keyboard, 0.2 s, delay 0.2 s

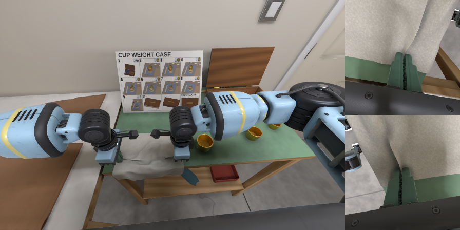R 26 470 221, 0 100 1, -6 -1 100, 2. L -209 470 208, -1 100 0, 6 0 -100, 2. Base. Camera 483, 0 73 69, 100 0 0

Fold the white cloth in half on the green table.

R> r21 x2 L> r20 x1
